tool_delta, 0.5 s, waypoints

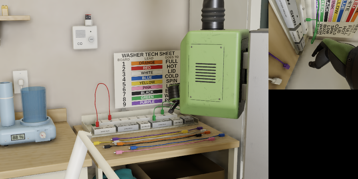R 294 439 1781, 77 56 30, -29 -11 95, 12, tips 15 28 124, 15 66 126, 6 44 74, -10 40 66. Base. Camera 542, 0 19 98, 100 1 0

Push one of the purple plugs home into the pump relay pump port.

R538455547503500487499t501501500i500500499m500500500r500500499 B500500500
